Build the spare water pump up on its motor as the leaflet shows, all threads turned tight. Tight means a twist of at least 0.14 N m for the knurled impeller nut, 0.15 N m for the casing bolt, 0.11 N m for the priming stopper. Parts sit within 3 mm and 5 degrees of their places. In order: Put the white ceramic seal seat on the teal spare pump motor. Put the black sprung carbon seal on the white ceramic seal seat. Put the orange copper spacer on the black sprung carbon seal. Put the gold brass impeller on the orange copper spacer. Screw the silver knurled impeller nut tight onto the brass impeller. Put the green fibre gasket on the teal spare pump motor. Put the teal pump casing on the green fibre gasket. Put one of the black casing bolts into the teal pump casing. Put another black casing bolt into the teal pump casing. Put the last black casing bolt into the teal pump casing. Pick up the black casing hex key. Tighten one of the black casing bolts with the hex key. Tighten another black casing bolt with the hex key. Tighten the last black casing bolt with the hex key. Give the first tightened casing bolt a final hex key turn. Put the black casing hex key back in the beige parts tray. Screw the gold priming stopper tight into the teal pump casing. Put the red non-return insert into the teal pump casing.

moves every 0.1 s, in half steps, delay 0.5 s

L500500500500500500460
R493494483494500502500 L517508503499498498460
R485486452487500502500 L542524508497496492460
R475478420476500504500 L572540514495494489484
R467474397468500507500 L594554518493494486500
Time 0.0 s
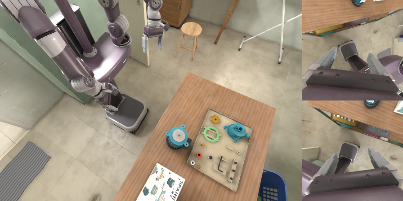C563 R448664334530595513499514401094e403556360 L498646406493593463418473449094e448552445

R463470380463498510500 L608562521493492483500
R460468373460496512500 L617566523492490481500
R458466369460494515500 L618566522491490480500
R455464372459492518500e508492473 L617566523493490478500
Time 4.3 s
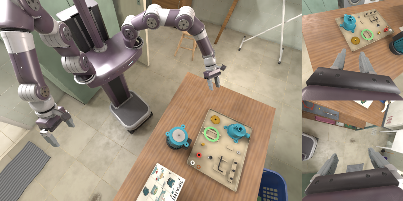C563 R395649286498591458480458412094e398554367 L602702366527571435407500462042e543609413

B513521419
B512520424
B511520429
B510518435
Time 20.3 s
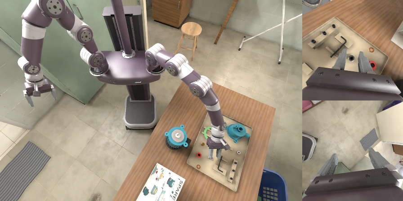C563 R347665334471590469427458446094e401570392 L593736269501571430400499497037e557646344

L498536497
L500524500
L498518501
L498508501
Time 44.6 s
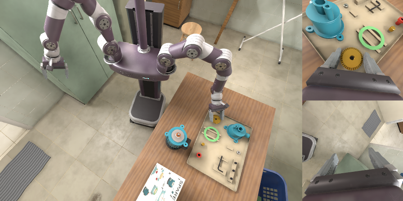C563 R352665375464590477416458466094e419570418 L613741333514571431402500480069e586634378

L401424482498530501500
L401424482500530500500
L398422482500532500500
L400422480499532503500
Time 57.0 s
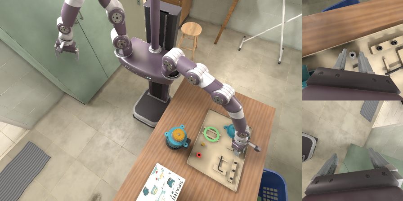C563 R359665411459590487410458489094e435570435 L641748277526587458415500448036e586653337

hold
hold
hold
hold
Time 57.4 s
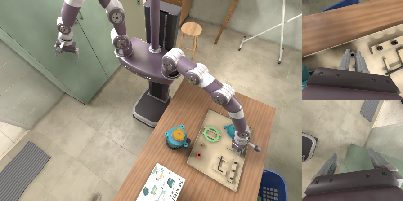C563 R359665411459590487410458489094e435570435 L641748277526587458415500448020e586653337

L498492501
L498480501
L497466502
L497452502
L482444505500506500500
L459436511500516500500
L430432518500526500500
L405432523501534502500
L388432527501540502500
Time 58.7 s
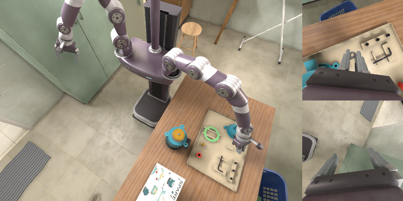C563 R359665411459590488410458489094e435570435 L631731279522586454409501459020e582628338

L376446530502548503500
L374448532501546502500
L374450532501544502500
L373452533501542502500
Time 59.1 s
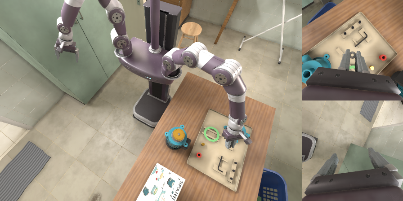C563 R359665411459590488410458489094e435570435 L604716285504586450400502495020e572610344

L373454533501540502500
L377456532501536502500
L384462532502534503500
L400468527502530503500
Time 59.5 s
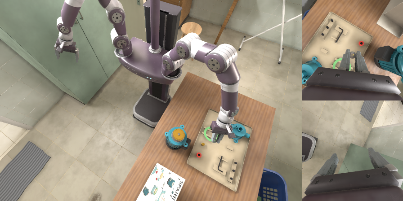C563 R359665411459590488410458489094e435570435 L582706291490586451403502523019e560597350

L420474520501524502500
L441480516501518502500
L454484514501512502500
L470490508501508502500
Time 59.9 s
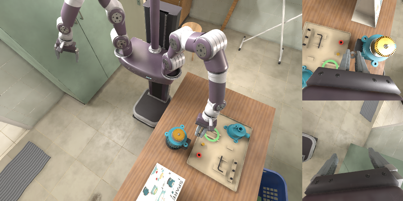C563 R359665411459590488410458489094e435570435 L554696298477587456413502550019e547588356

hold
L496498501
hold
hold
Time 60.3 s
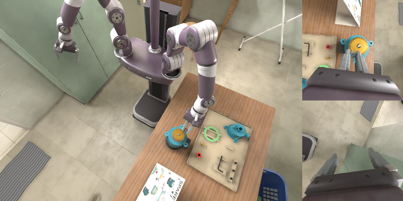C563 R359665411459590488410458489094e435570435 L540691301471587460421501561019e541583360

L489500488
L480502475
L479506473
L485506478
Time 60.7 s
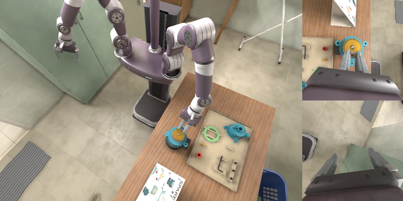C563 R359665411459590487410458489094e435570435 L538691301470587461422501562019e540583360

L493508490
L498510497
L500510500
L501510502
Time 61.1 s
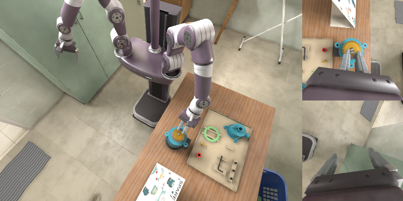C563 R359665411459590487410458489094e435570435 L536691298470587462422501563019e539584357

L501510502
L501510502
hold
hold
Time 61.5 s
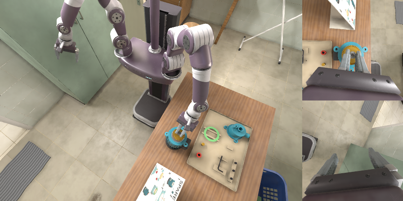C563 R359665411459590487410458489094e435570435 L534694296470587461422501562019e539586355

hold
L498500501500500500515
hold
hold
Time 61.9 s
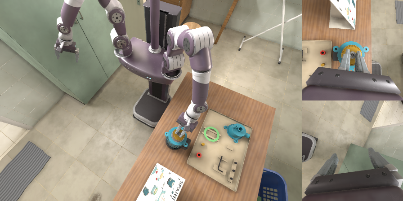C563 R359665411459590487410458489094e435570435 L535696296469587461422500562020e540587354

hold
hold
hold
L501494502
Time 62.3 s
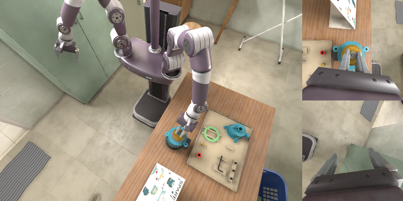C563 R359665411459590487410458489094e435570435 L534696296469587461422500562034e540587354

L501486502
L498482501507494503500
L496484501522486507500
L494494502539476508500
L497500502550468500500
L502506503552462484500
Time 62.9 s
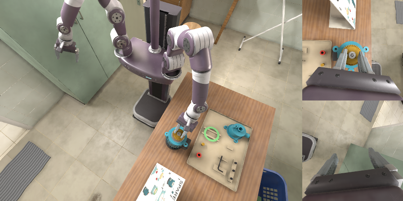C563 R359665411459590487410458489094e435570435 L535695296470587461422500562034e539587355

L504506507546458469500
L507506503533462463500
L504508499516472467500
L502514499505484479500
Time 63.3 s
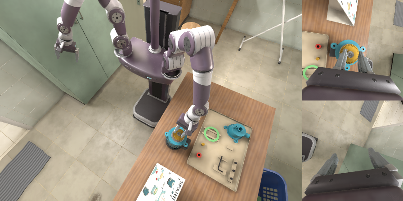C563 R359665411459590487410458489094e435570435 L534693296473595483412483544034e538584349

L501516502502494492500
L502512503
hold
hold
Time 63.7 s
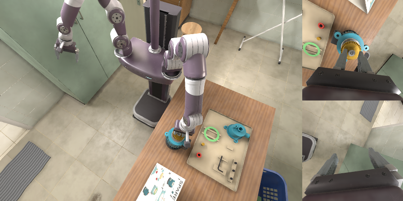C563 R359665411459590487410458489094e435570435 L535695296496600499402496521034e532585343

hold
L501498502500500500466
L501496502500508500500
L499498503500546500500
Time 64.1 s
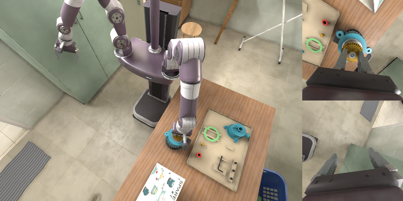C563 R359665411459590487410458489094e435570435 L535698296500600500402500519034e531587341

L499498503499588498500
L499498503499610498500
L499498503501614497500
L501498502501614497500
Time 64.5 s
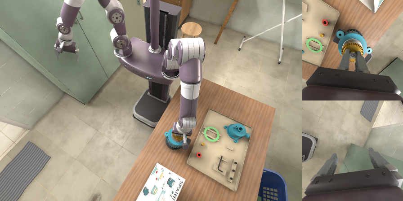C563 R359665411459590488410458489094e435570435 L535698296500600500402500520021e531587342

L501498502499616498500
L501498502499614498500
L501498502499614498500
L501498502499614498500
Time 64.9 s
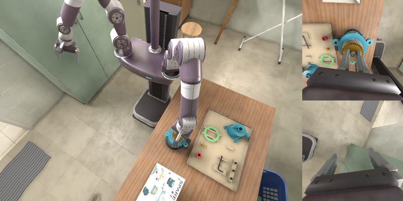C563 R359665411459590488410458489094e435570435 L535698296500600500439500579021e531587342

L501498502499616498500
L501498502499614498500
L501498502499616498500
L501498502499616498500
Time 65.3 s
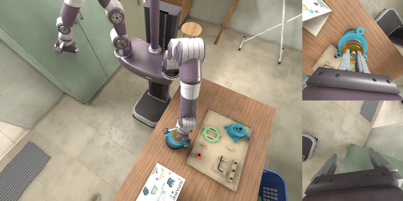C563 R359665411459591488410458489094e435570435 L535698297500600500517500599021e531587342

L501498502499614498500
L501498502499612498500
L500498500499614498500
L500498500498616497500
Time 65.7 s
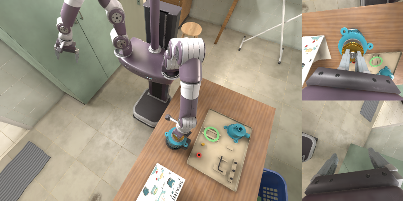C563 R359665411459591487410458489094e435570435 L535698297500600500585500553021e531587342

L500498500498616497500
L500498500498616497500
L500498500498614497500
L498498501498614497500
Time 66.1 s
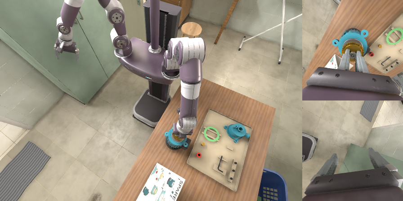C563 R359665411459590487410458489094e435570435 L535698297499600500597501474021e531587342

L498498501498614497500
L498498501499614498500
L499498503499614498500
L499498503499616498500
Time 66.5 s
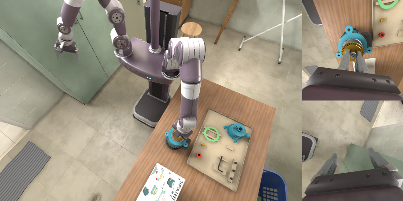C563 R359665411459590487410458489094e435570435 L535698297499600500536500407021e531587342

L499498503499616498500
Re500502500 L499498503499612498500e499494496
L499498503499606498500
L499498503499570498500
